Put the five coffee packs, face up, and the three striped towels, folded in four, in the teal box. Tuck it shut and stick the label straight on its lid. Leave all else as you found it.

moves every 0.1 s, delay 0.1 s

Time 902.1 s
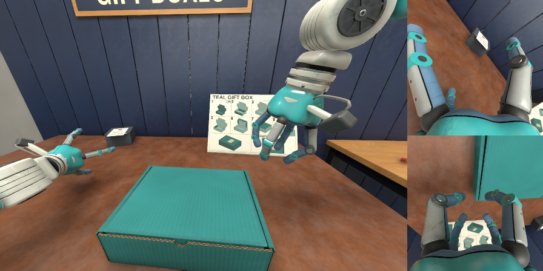C522 R537538313486598515434479572050t500468623i532500623m500531623r468500623e608456282 L399558352473521594494402520126t500573623i596500609m500427623r406500611e390545232 E500522

R497499499 L498499500 B504497500
B516497500
L499500501 B530497502
B542498510
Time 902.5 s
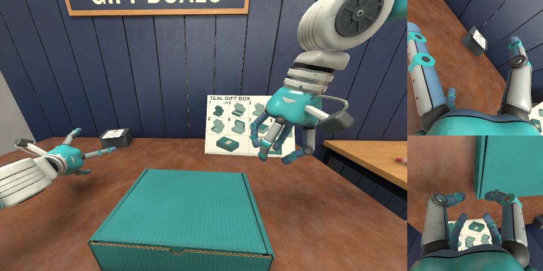C522 R536537313486598516434479572050t500468623i532500623m500531623r468500623e607456284 L398558352473521594494402520126t500573623i596500609m500427623r403500608e389545234 E500522

R500500503 B548499511
B547499511
B540500511
B527500511
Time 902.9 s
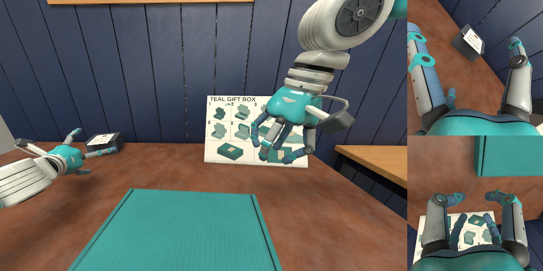C522 R536538313486598515434479572050t500468623i532500623m500531623r468500623e607456282 L398559352473521594494402521126t500573623i596500609m500427623r403500608e389545232 E500522

hold
hold
hold
hold
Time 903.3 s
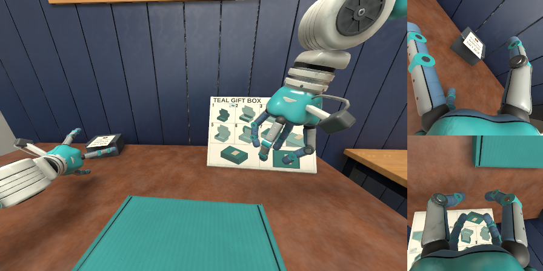C522 R536537313486598516434479572050t500468623i532500623m500531623r468500623e607456283 L398558352473521594494402520126t500573623i596500609m500427623r403500608e389545233 E500522

L500500502
hold
hold
hold
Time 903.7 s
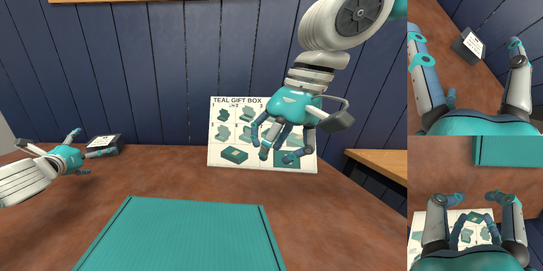C522 R536538313486598515434479572050t500468623i532500623m500531623r468500623e607456283 L398558352473521594494402520126t500573623i596500609m500427623r403500608e389545233 E500522

hold
hold
L500499500t500494500m500505500 B500500500
L499499501t500487500m500512500
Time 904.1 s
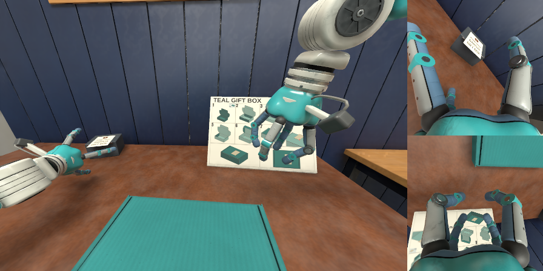C522 R536538313486598515434479572050t500468623i532500623m500531623r468500623e607456283 L398559352473521594494402520126t500572623i596500609m500429624r403500608e389545233 E500522

L499500503t500488500m500511500
L499500503501500500500t500490500m500510499
L498500504t500493500m500510499
L498501505t500495500m500511500
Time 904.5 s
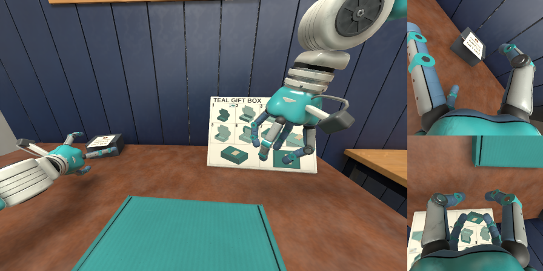C522 R536538313486598515434479572050t500468623i532500623m500531623r468500623e607456283 L397559353473521594494402520100t500557623i596500609m500443623r403500608e390545234 E500522

L498501505t500495500m500512500
L498501505501500500500t500495500m500512500
L498500505t500493500m500512500
L498501504t500492500m500512500
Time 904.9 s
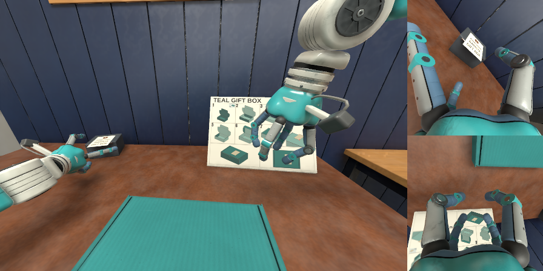C522 R536538313486598515434479572050t500468623i532500623m500531623r468500623e607456283 L396560356473520594494402519080t500550623i596500609m500457623r403500608e391545236 E500522

L498501504501500501500t500492500m500512500
L497501505t500492500m500512500
L497500505t500489500m500512500
L498501505501500500500t500488500m500511500
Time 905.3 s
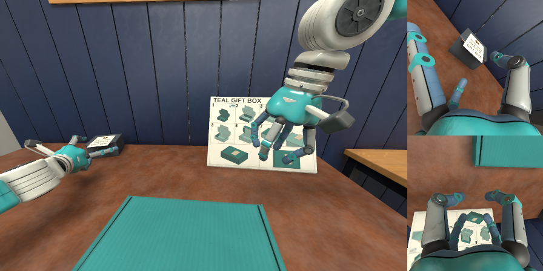C522 R536538313486598515434479572050t500468623i532500623m500531623r468500623e607456283 L395561358473519595495402518055t500539623i596500609m500471623r403500608e392545238 E500522

L498501505t500488500m500505500
L498501504t500487500m500504500
L498501504t500497499m500506498
L498501505501500500500t500491496i498500502m500516493r502500502
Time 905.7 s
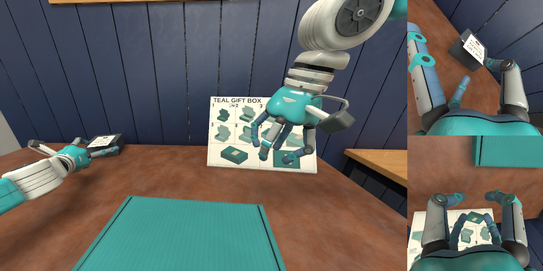C522 R536538313486598515434479572050t500468623i532500623m500531623r468500623e607456283 L394562361473518595495402517034t500525623i596500609m500478623r403500608e394545239 E500522

L498500505t500497499i500500499m500503499r501500500
L498501505t500490497i499500501m500509496r502500502
L498501505501500500500t500502502i501500499m500492503r499500499
L498501505t500500501m500500501r498500498
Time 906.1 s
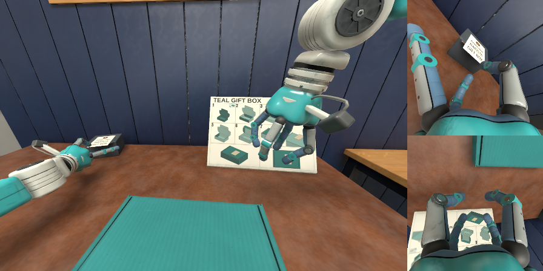C522 R536538313486598515434479572050t500468623i532500623m500531623r468500623e607456283 L394563363473517595495401516019t500519621i594500610m500487620r406500611e395545242 E500522

L498501505t500503502m500492503
L498501504501500501500i502500498m500495502r497500498
L498501504r497500497
L498501505r498500498
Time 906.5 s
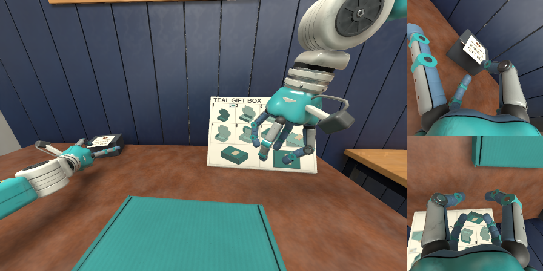C522 R536538313486598515434479572050t500468623i532500623m500531623r468500623e607456283 L393565366473515595496401515029t500522623i594500610m500480623r405500609e397545244 E500522

L498500505i503500497
L498501505
L497501504501500500500
L498500504
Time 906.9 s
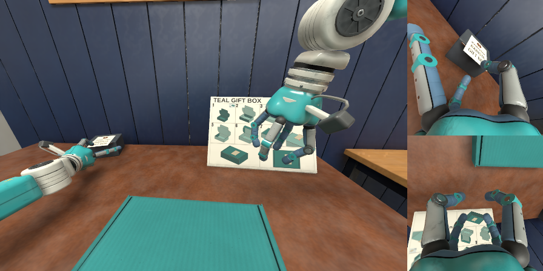C522 R536538313486598515434479572050t500468623i532500623m500531623r468500623e607456283 L392566368473515595496401514030t500522623i594500610m500479623r404500608e399545246 E500522

L498500504
L499500504501500500500
L499500502
L499499501
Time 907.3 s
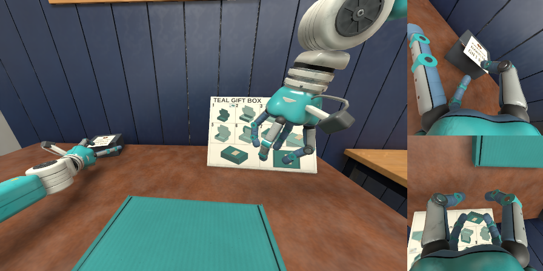C522 R536538313486598515434479572050t500468623i532500623m500531623r468500623e607456283 L391566370473514595496401513030t500522623i594500610m500479623r404500608e401545248 E500522

L499499500
hold
hold
Lt500496500i502500498m500504500
L500498500
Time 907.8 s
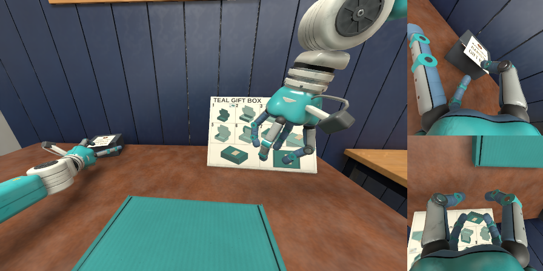C522 R536538313486598515434479572050t500468623i532500623m500531623r468500623e607456283 L391566370473514595496401513028t500521623i594500610m500479623r404500608e401545248 E500522

L499498502t500496500m500504500
L499498503t500495498i501500499m500508497r501500501
L499498503501500500500t500499500i502500498m500501500r499500500
L499499504t500495498i502500499m500508497r501500501
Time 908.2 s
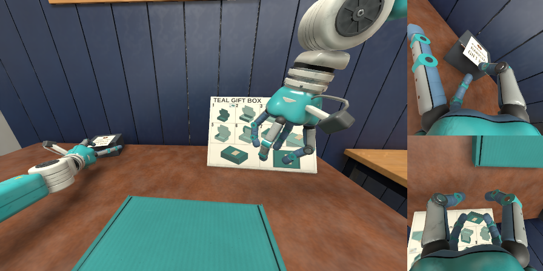C522 R536538313486598515434479572050t500468623i532500623m500531623r468500623e607456283 L391566372473513595496401513017t500516622i593500611m500486622r404500608e402545250 E500522

L499499504t500502501i503500497m500498501r501500500
L499498504t500501501m500497501r500500499
L499498505501500501500
L499498505r498500498
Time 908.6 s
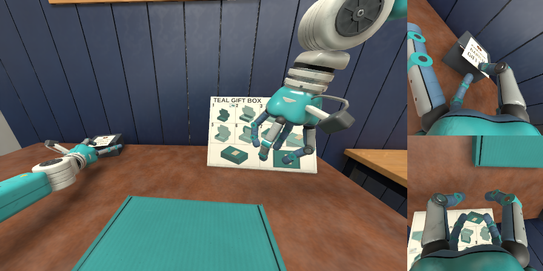C522 R536538313486598515434479572050t500468623i532500623m500531623r468500623e607456283 L390566374473512596497401512019t500517623i596500609m500484623r407500611e403544252 E500522

L498499504r498500498
L498499504r498500498
L499498505501500500500r498500498
L498498505r498500498
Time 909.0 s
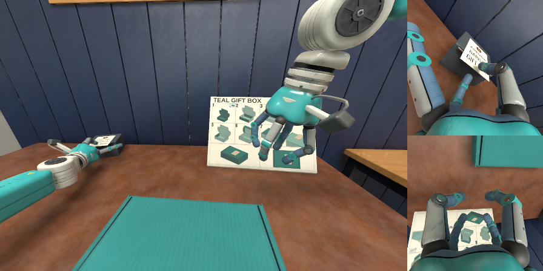C522 R536538313486598515434479572050t500468623i532500623m500531623r468500623e607456283 L389566377473511596497401511020t500517623i596500608m500483623r408500612e405543255 E500522

L498499504r498500498
L499498504r498500498
L499498504501500500500
L499499503
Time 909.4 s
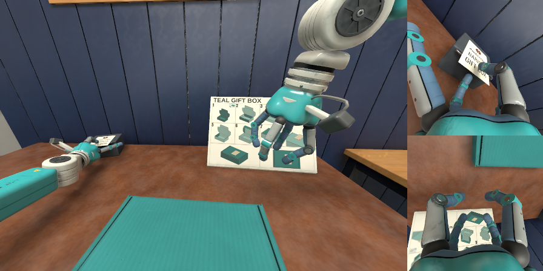C522 R536538313486598515434479572050t500468623i532500623m500531623r468500623e607456283 L389566379473511596497401510020t500517623i596500608m500483623r410500614e406541258 E500522

L499498502r496500497
hold
hold
Lr497500497
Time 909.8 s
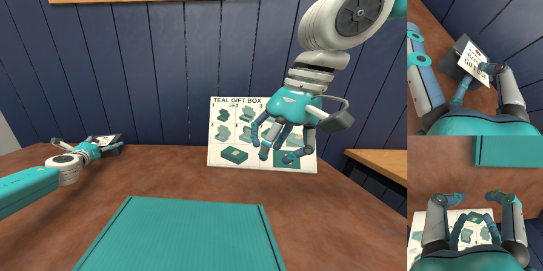C522 R536538313486598515434479572050t500468623i532500623m500531623r468500623e607456283 L389566380473510596497401510020t500517623i596500608m500483623r407500611e406541258 E500522

Lr497500497
Lr497500497
Lt500495500m500504500
hold
Lt500495500m500505500
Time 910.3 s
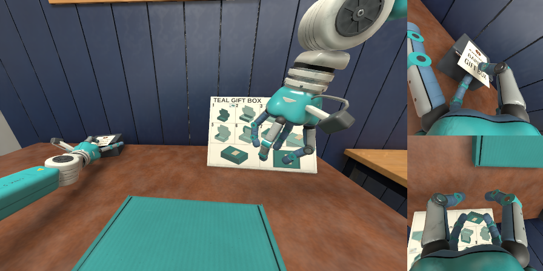C522 R536538313486598515434479572050t500468623i532500623m500531623r468500623e607456283 L389566380473511596497401510016t500514623i596500608m500485623r407500611e406541258 E500522

Lt500495500m500505500
Lt500495500m500505500r497500497
Lt500495500m500505500
Lt500495500m500505500
